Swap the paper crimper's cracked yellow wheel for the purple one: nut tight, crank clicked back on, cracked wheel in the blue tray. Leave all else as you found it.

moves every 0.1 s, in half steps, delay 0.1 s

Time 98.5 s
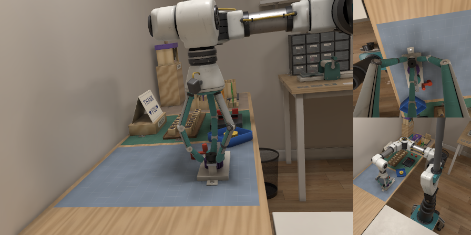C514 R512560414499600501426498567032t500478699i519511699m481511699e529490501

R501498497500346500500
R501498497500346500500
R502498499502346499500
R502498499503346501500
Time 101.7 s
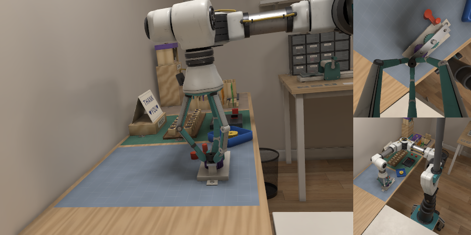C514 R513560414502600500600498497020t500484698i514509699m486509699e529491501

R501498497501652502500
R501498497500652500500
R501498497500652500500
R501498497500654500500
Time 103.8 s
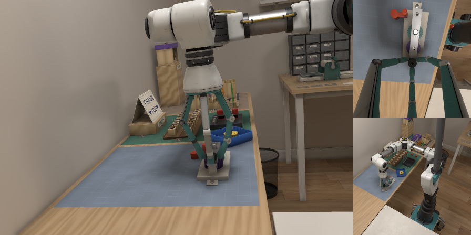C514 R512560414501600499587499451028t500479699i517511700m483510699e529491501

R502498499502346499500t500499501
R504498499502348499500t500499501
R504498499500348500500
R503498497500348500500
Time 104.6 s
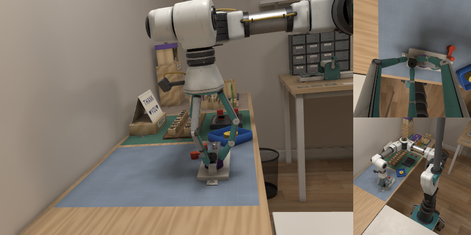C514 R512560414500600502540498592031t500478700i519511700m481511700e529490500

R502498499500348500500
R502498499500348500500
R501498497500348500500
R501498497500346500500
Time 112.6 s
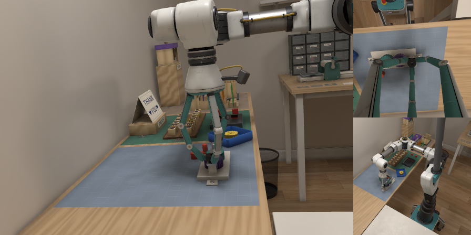C514 R512560414499600499434498425024t500481699i515509700m484509699e529490502

R501500497500518500500m504498500
R501500497500562500500t500502499i497498499m502499499
R503500497500602500500t500508498i491495497m507496497
R503498497500628500500t500510497i488493496m509494496
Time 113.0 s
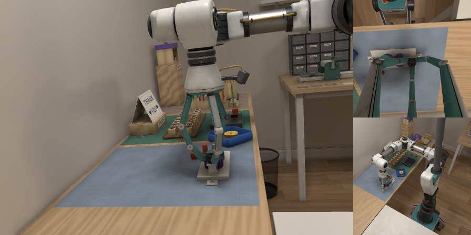C514 R512560414499600499427498432023t500481699i516509699m486509699e529490502

R501498497500644500500t500510498i487493496m511492496
R501498497500650500500
R501498497500652500500i488494496
R501498497500652500500t500509497
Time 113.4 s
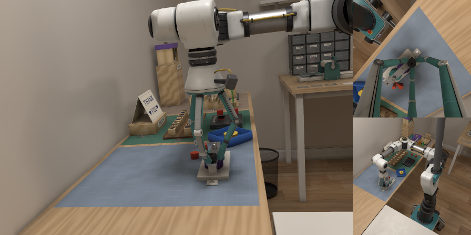C514 R512560414498600500400498501021t500483699i514508699m486509699e529490502

R501498497500652500500
R501498497500652500500
R501498497500652500500
R501498497500654500500
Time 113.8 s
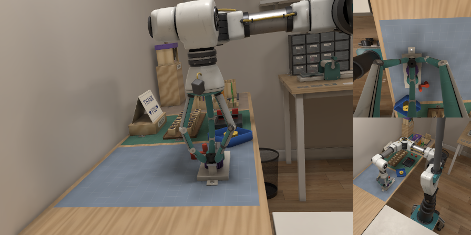C514 R512561414499600501433499574020t500483699i514508699m486509699e529490501

R501498497501654502500
R501498497501654502500
R501498497500652500500e499496498
R501498497500646500500
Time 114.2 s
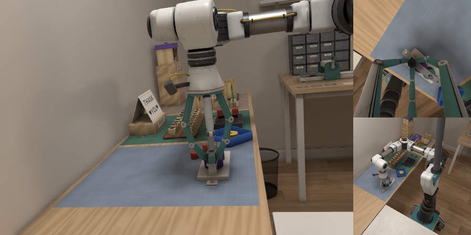C514 R512561414500600502510499599020t500483699i514509699m486509699e529491500

R501498497500608500500
R501498497
hold
hold
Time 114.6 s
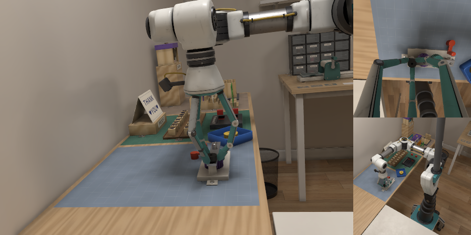C514 R513561414501600501562499579020t500483699i514509699m486509699e529490500

hold
hold
R501498497500532500500
R501498497500562500500
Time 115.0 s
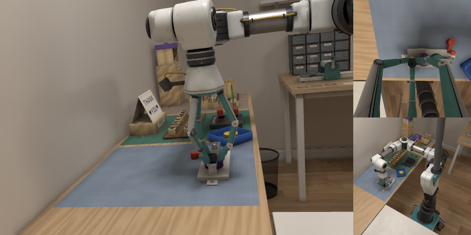C514 R512561414501600501563499578020t500483699i514509699m486509699e529490500

R501498497500588500500
R501498497500596500500
R501498497500600500500i487494496
R501496497500600500500
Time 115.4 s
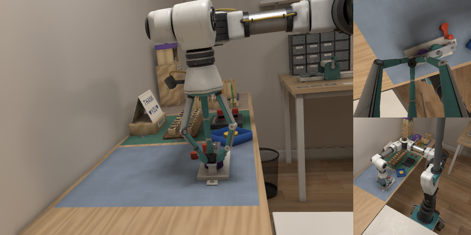C514 R513561414501600501590499543021t500483699i514509699m486509699e529490501

R501496497500602500500
R501498497500602500500
R501498497500602500500
R501498497500602500500i485495495m511490496
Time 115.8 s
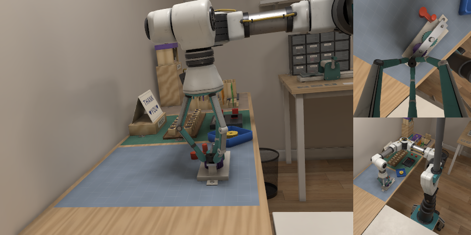C514 R513561414502600500599498489021t500483699i515508699m487510699e529491501

R501498497500602500500t500510497i482495494m512488495
R501498497500596500500t500512496i480495493m512485494
R501498497500570500500t500513496m512483494
Ri479496493
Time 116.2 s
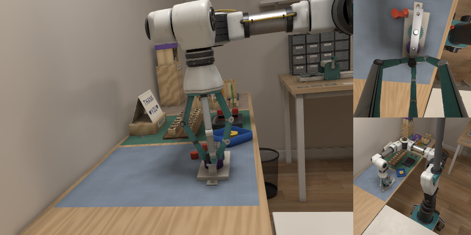C514 R513561414501600499580498440020t500483699i515506699m489512699e529491502

R501496497500518500500i479497493m510482494
Ri479498493m511481493
hold
Ri478499493m511482493
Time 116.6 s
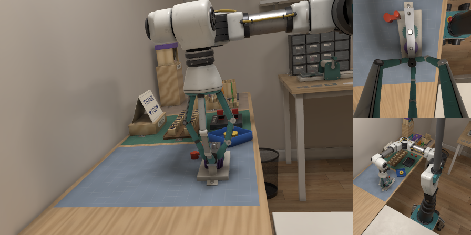C514 R512561414501600499572498431020t500483699i515506699m488510699e529491502

hold
R502498499501516502500
R502498499501544502500
R502498499500570500500i479499493m510483494
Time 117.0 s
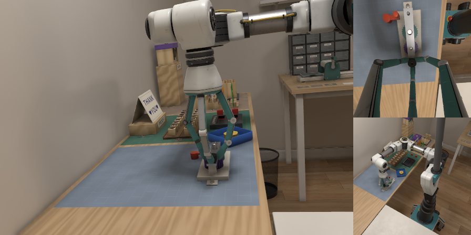C514 R513561414501600499570498428020t500483699i515507699m488510699e529491502

R501498497500588500500
R501498497500594500500
R501498497500596500500
R501498497500582500500i478500493m509482494
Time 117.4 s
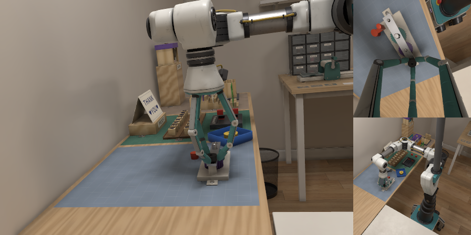C514 R513561414500600499532499405020t500483699i515507699m488510699e529491502

R499498498500554500500
Ri484496495m508479494
Ri491490496
Ri493489497
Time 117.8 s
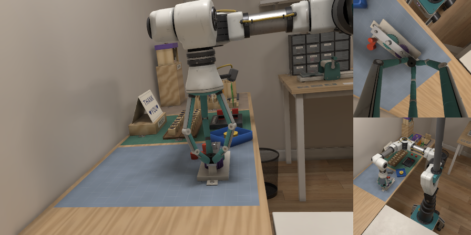C514 R512560414500600498503498400019t500482699i507514698m490511699e529491502

Ri492488496m510483494
Rt500511497i493491497m509490496
R503498501502494499500t500504499i497497499m503497499
R503498501502482499500t500499500i500501500m499500500
R503498501502444499500i501501500m499500500
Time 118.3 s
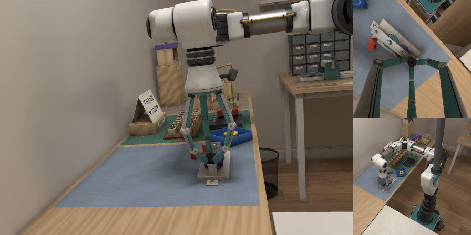C514 R512560414500600498503498400021t500482699i509514699m486507699e529491502

R502500499500402500500t500498500m498500500
R502500499500372500500t500497500i502500500m498500500
R501500497500362500500i503500500
R501498497500360500500t500499500i502500499m499501499
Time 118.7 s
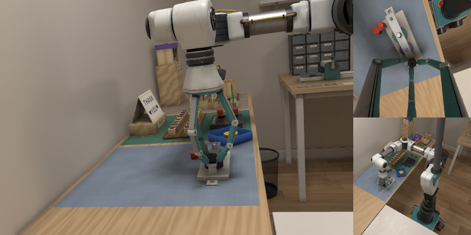C514 R512560414501600499551498414026t500479699i511516699m483507699e529491502

R503498497500360500500t500501500
R503498497500360500500t500501500i501500500m499501500
R501498497501362502500i503499501m498502501
R501498497501362502500t500499500i504498501
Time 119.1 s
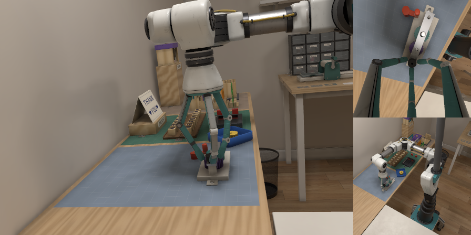C514 R513560414502600500596498473028t500479699i513516698m482508699e529491502

R501498497501360502500i504497501m499502500
R503498497502356499500i504497501
R501498497502356499500t500502500i500496500m503500500
R501498497500374500500t500504500i497496500m504498500
